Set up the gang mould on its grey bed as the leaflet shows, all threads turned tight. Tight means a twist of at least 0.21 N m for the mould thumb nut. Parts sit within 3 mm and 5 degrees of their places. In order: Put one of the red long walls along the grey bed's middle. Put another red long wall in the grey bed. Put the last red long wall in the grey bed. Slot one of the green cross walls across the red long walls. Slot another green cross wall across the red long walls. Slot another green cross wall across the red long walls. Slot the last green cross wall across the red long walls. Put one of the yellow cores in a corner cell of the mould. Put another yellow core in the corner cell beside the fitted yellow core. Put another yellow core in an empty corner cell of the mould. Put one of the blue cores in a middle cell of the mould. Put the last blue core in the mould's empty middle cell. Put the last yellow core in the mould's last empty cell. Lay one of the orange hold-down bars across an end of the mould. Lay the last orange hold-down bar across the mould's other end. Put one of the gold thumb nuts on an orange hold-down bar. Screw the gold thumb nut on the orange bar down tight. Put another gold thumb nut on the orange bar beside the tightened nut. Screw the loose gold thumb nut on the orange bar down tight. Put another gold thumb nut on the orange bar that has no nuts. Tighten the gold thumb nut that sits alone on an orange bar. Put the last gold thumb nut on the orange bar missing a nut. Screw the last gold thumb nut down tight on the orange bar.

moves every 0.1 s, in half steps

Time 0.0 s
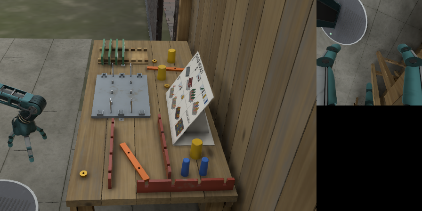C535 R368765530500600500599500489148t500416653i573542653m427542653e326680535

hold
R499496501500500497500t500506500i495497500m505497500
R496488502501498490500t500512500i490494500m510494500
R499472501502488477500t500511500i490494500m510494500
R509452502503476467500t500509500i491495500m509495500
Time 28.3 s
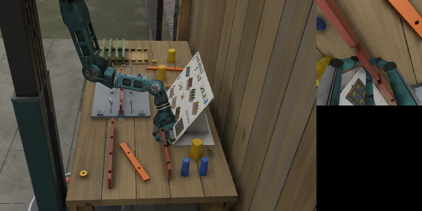C535 R516749531500600499441500581028t500472652i509505654m475514653e441681558

R484422553t500503499m504498500
R477430582t500504499m504497499
R472448605
R469466618501502501500
R469478620
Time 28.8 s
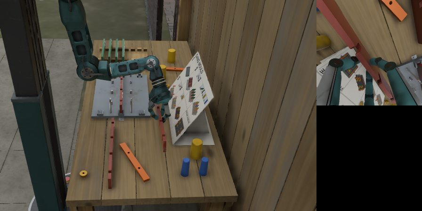C535 R509733554500600499441501581027t500473652i509505654m476514653e434682563

R468486622504502501500
R468492622
R466496623
R466498623504502501500
R466500623
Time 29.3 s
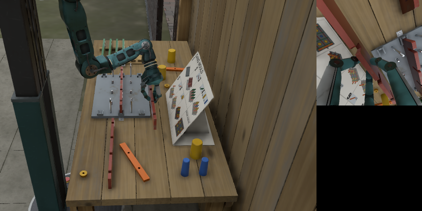C535 R500731587500600501443499582027t500473652i509505654m476514653e433682568

R468502625
R468500625504502501500
R469500623
R468506622
R467516619
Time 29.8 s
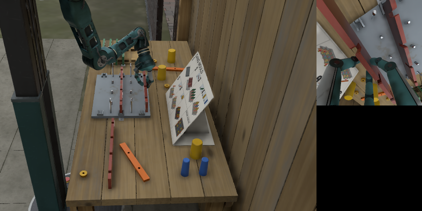C535 R491732620500600503444498583027t500473652i509505654m476514653e439679582

R472530602
R480542579
R488546543
R495540514
R499522501
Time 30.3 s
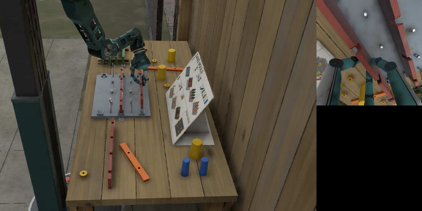C535 R486743637499600503444497583027t500473652i509505654m476514653e442674594

hold
hold
hold
R500498500500502500500
hold
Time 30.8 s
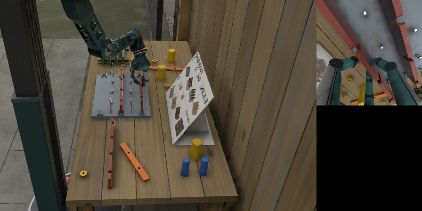C535 R486743638499600503444497583027t500473652i509505654m476514653e443674595

hold
R503500497506500503500
R503500497509500505500
R501506496
R500510497503500503500
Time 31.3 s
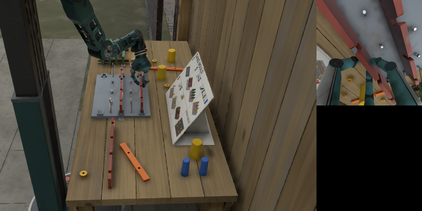C535 R486744637497600507445492583027t500473652i509505654m476514653e443674593

R500512497
R500510497
R498508496499500499500
R500508494
R501506496
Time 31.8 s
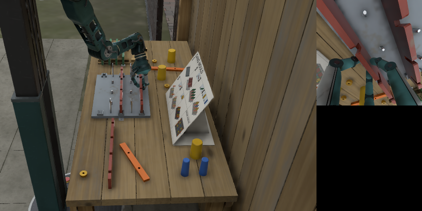C535 R486747636497600507444492583027t500473652i509505654m476514653e443675593

R500506497497500500500
R499506499
R500506500496500499500
R500506500496500499500
R500506500497500500500
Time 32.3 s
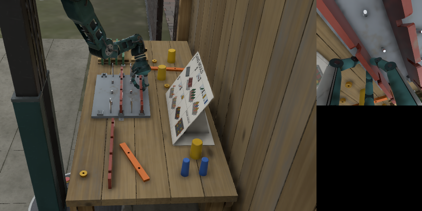C535 R486749637497600505444495583027t500473652i509505654m476514653e444674595

R500504500
R500502500
hold
hold
R500502500t500500501i499499499m500500499
Rt500500501i499500500m500500501
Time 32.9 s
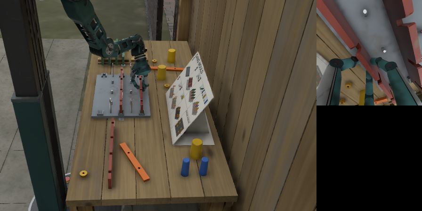C535 R486750637497600504444495583029t500472653i510506654m476514653e444673596

Rt500499500i501500500m499501500
R500498500t500498499m498501500
R500482500t500497499i501501499
R501464496t500497500i502501499m497502500
R510450477500504500500t500491500i511506498m494504499
R520448451499508501500t500488501i518511499m491505500
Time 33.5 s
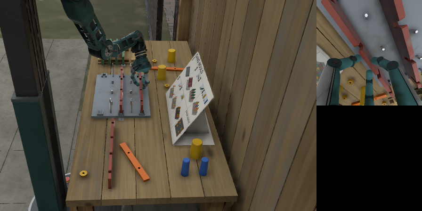C535 R487743635497600504445495583037t500468652i513508653m472516653e443675593

R530468416497514500500t500491500i520511499m494503499
R537490391497520500500t500497500i514508500m498501500
R532500378499526501500t500502500i507504500
R527500376499530499500t500504500
R517500375497532497500
